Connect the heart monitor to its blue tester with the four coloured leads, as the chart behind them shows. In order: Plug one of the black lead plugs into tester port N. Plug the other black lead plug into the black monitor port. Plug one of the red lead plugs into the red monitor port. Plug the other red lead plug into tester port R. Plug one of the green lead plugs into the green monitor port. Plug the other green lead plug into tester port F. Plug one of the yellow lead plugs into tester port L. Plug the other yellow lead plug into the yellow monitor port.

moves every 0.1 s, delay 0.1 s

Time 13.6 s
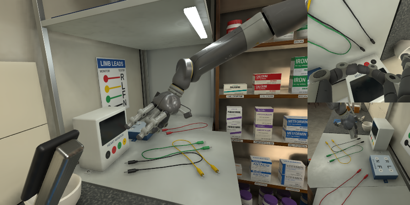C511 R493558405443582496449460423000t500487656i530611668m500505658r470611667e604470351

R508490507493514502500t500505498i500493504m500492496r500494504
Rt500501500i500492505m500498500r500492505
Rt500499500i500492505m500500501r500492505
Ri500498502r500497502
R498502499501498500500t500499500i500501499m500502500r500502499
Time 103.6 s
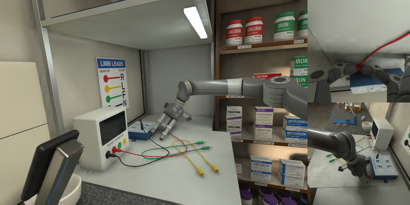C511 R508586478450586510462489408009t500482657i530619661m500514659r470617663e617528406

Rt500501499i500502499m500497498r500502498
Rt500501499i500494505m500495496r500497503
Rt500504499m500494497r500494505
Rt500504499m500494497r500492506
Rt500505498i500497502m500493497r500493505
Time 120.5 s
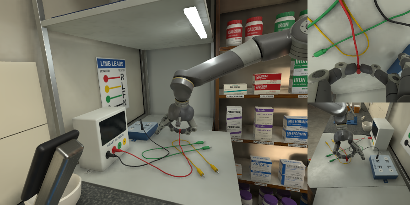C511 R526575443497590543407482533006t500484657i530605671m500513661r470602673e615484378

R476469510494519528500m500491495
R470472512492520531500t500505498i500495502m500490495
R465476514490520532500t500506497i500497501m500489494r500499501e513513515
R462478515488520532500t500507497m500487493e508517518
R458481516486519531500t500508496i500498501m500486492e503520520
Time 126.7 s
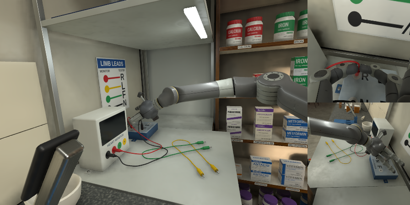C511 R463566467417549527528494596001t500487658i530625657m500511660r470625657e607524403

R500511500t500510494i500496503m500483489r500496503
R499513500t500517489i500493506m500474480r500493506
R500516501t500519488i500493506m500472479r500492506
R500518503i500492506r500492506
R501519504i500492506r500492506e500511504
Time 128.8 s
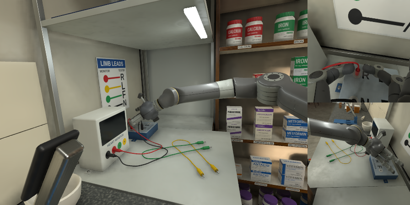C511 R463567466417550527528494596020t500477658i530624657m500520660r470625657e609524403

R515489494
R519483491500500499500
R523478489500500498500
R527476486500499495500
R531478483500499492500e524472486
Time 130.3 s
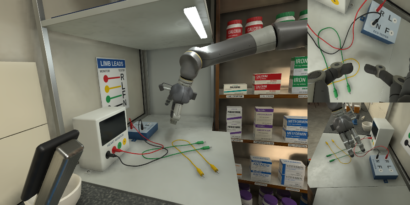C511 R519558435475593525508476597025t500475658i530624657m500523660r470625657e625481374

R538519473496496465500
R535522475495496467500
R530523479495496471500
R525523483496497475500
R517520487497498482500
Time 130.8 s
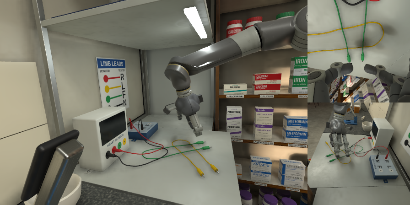C511 R541569422530593519487484598025t500475658i530624657m500523660r470625657e608480370

R510516492497499488500
R505510496498499494500
hold
R501500499500500499500
hold
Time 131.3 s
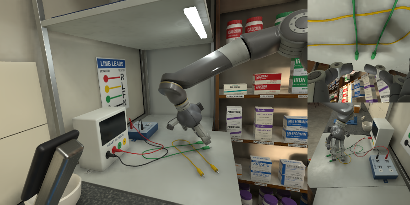C511 R547576418547587517482490598025t500475658i530624657m500523660r470625657e601483372

hold
R500505500t500501500m500499500
R502511500
R502516501e502506508
R502517501e502507509
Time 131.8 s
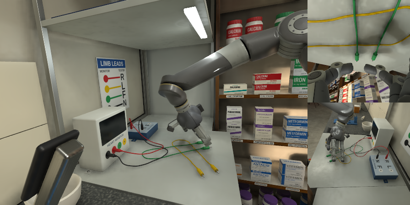C511 R548578418548586517482491598024t500475658i530624657m500523660r470625657e601484372

R502516500e501506507
R501513500
R500509500
R500506500
hold
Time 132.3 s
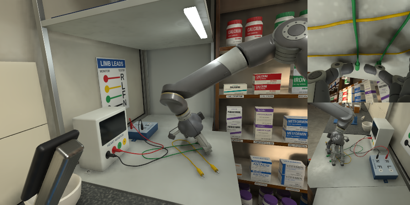C511 R548586418548586517482491598024t500476658i530624657m500522660r470625657e601487376

hold
Rt500504501m500495500
hold
Rm500495500
Rt500504500m500495500
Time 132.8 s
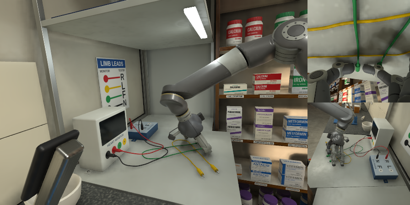C511 R548586418548586517482491598017t500479658i530624657m500518660r470625657e601487376

Rm500495500
Rt500503500m500495500
R501501500t500504500m500495500
Rt500504500m500495500
Rt500500499m500497498
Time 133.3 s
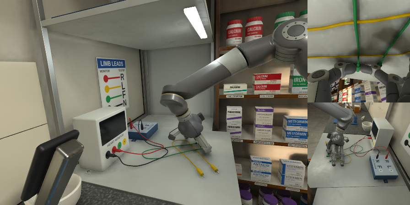C511 R548586418548586517482491598007t500483658i530624657m500513661r470625657e601487376

Rt500502498i500495504m500493495r500497502
Rt500505496i500493506m500488492r500493506
Rt500504497i500492506m500492495r500493506
Rt500504498i500492506m500493496r500492506
Ri500492506m500492496r500492506
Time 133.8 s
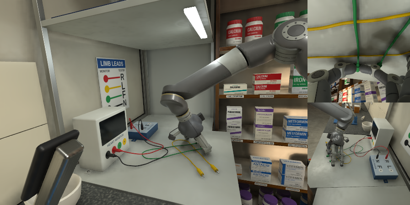C511 R548587418548586517482490598006t500482657i530620661m500511660r470618662e601487376

R500501500t500505497i500492506m500491494r500492506
Rt500506497m500489494r500492505
Rt500507496i500492506m500488493r500492505
R501500499r500493504
R501497499500500500500t500508496m500487493r500492504
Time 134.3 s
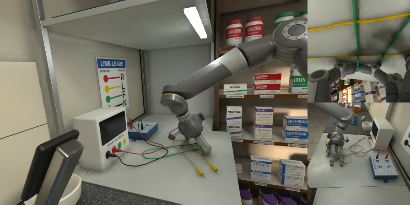C511 R548586418547586518482489598006t500482657i530617663m500511660r470606671e601487376

R500494498501500500500i500492505
R498490497504500500500i500492505r500494503
R493488492506501500500t500507497i500492505m500489494r500494503
R489488485506503500500t500505498i500492505m500493496r500494502
R486493481506504500500i500492505m500491495r500496501
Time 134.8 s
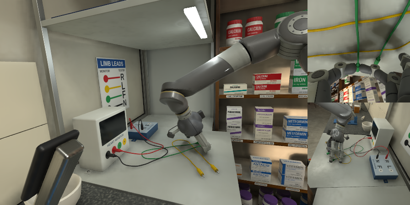C511 R546582415547585523484482597005t500483658i530606670m500511660r470597676e601484373

R484499479504504500500t500506497i500491504m500490495
R486503482503504499500t500507496i500493504m500489493r500501500
R490505488t500508496i500495502m500487493e491506503
R495505493500501500500m500487492
Rt500507496i500498501m500489493
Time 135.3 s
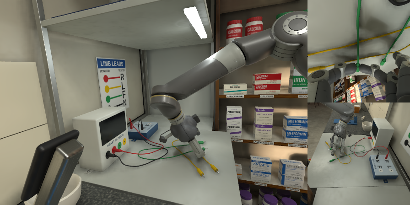C511 R539582406549583526489476597005t500483658i530595676m500511660r470595676e594484370

Rt500504498m500493496r500499500
Rm500494497
hold
R500502500
R501506500
R501508500
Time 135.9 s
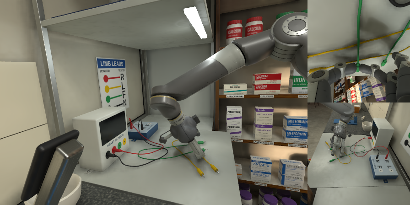C511 R539583406549583526490476597005t500483658i530594677m500511660r470594676e594485371

R500506500
R500503500t500502499m500497498
Rt500499500m500499500
Rt500498500m500502500
Rt500497500m500503500
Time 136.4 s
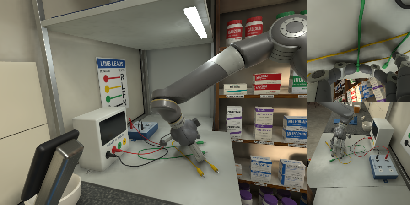C511 R540585406549583526490476597006t500483658i530595677m500512660r470594676e594486372

Rt500496500m500504500
Rt500496500i500509496m500506500r500509496
Rt500498500i500520489r500516491
Ri500527482r500521488
Rt500501500i500520486r500519488
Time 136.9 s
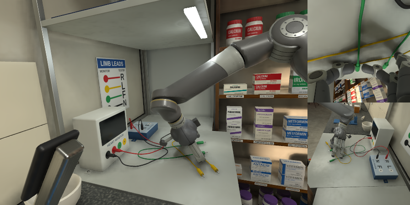C511 R540585406549583526490476597016t500478658i530603673m500518661r470601673e594486372

Rr500515490
Ri500505496r500510493
Ri500502498
Rr500502498
Rr500502498
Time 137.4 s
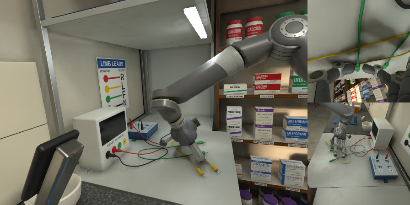C511 R540585406549583526490476597017t500479658i530624658m500519661r470623659e594486372

Ri500503497
R500500500497499500500i500505496r500503497
R499501500492497498500
R499502501490496497500i500503497
R498503501492496498500
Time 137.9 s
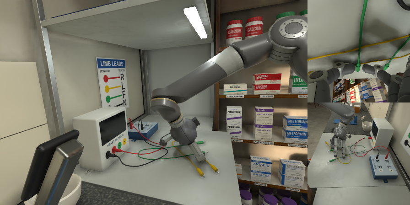C511 R540586406550584522487482598017t500479658i530624657m500519661r470622659e593487373

R500502500496498499500r500504496
hold
R500500500500500500500
Rt500504500m500495499r500503498
Rt500505500m500494499
hold
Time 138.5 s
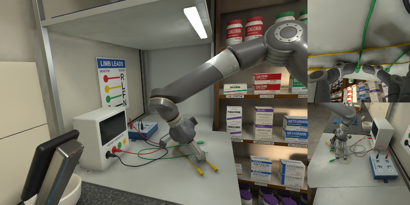C511 R539586406551585517484490598015t500480658i530625657m500518661r470623659e592488374

Rt500504500m500495500
Rt500500499i500499501m500498498
Rt500501498i500495504m500495497r500496504
Rt500503498i500493506m500494497r500493506
Ri500493506r500493506
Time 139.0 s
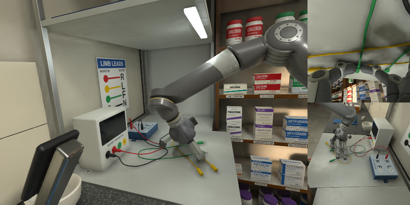C511 R539586406551585517484490598008t500483658i530624658m500514660r470624657e592488374

Ri500494505r500496503
Ri500494505r500496503
Rr500496503
Rr500495503
R501499500i500497502
R501495500
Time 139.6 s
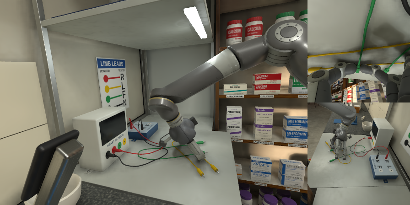C511 R539586406550585518484489598007t500483658i530618663m500513660r470614665e593488374

R500489500498499500500
R499483499497497501500i500496502r500500501
R498478498494492502500
R497475497491488504500
R495476496488483506500t500504498i500498502m500494497r500499500e520489496
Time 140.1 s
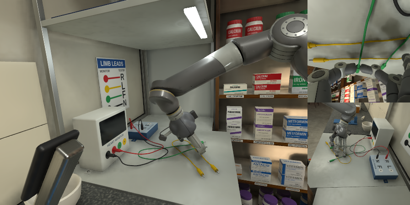C511 R538579405548586516477494597007t500483658i530612666m500513660r470613667e595485371

R492478496486477508500e524491499
R490484496485473510500t500505497i500496503m500492496r500499500
R488489495485471512500t500506497i500495503r500495503
R486493496486470512500m500491496r500494504
R485494497488469513500t500507496i500495503m500490495r500493504e523503510
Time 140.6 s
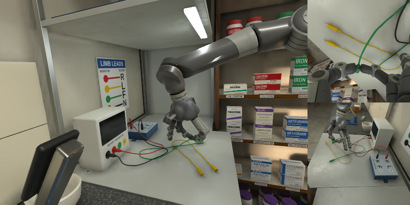C511 R533569403526596509436510576006t500483658i530608669m500513660r470610668e607480370

R482496498490469514500i500495503r500494503e523507514
R481497499492469514500t500508496i500494503m500489494r500495503e521510516
R478498499494468515500i500495503m500488494r500495503e519513518
R476499500496468516500t500509495i500495502r500495503e518516520
R475500501498469517500i500495502m500487493r500495502e516520522
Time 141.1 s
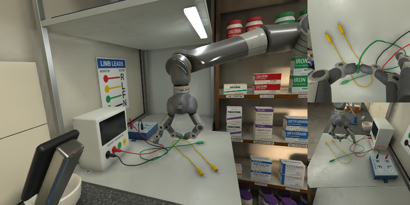C511 R522566401498600500403498522006t500483658i530601673m500512660r470602673e618484378

R473501502500469517500e513524523
R471502502502469517500i500497501r500497501e510527524
R469502502503470518500
R467503504505470519500
R465506505507471520500
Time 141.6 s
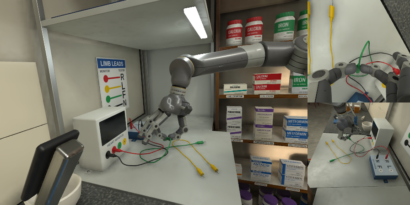C511 R506567401469595490413468463006t500483658i530595675m500512660r470596675e624497390

R464509505508472520500
R463511505510474519500
R463515506510478518500e490541520
R464516507509482516500e486540517
R469515508507487511500e484532511
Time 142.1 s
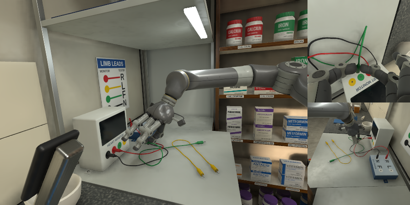C511 R485571404445581481458454422006t500483658i530595676m500512660r470596675e621518402

R474512506505492508500
R480508504503496505500
R487505505
R494502502
hold
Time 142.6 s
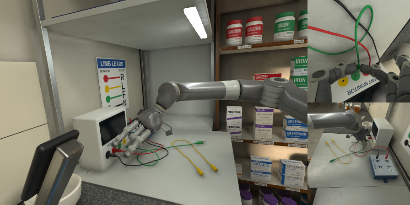C511 R472576407438575479477456413006t500483658i530595676m500512660r470596675e612529406

R500499500
hold
hold
R497500502500500499500t500510494m500485492
R493499505500499498500t500514492m500480488
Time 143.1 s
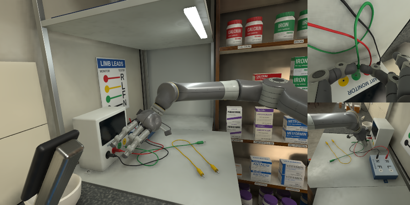C511 R471576408438575479477456413006t500483658i530595676m500512660r470596675e612529405

R492499504t500514491m500479487
R493500503500500499500t500515491r500499501
R495500503m500478487
R495500503
R495500501500499501500
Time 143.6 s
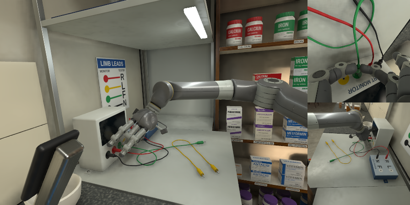C511 R467576410440577478476457413005t500484658i530595676m500513660r470595676e606529404

R495499500
R494499500500499501500
R493499500
R493499500500499500500
R494499500
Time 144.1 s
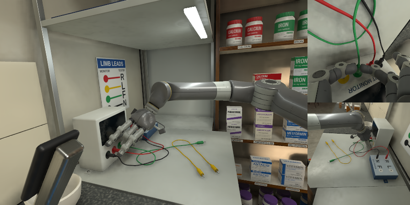C511 R465576410439576478478456413005t500484658i530595676m500512660r470595676e604530404

hold
hold
R496499499t500511493m500483490
R498499498t500504498m500494497
Rt500499500m500501500
